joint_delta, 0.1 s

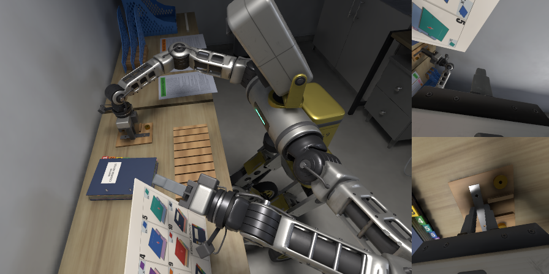R joints 103 32 -111 66 -74 82 38, 561 -237 20, 0 0 -100, -13 -99 0, 19. L joints 34 102 -16 131 -55 6 -80, 433 224 318, 78 -63 2, 25 34 90, 0. Torso joints 241. Base. Camera 382 503 728, -12 -67 -74, -97 23 -5

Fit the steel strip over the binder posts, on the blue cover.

R505500502500502506500481 L502500498500500500500500 B500500500
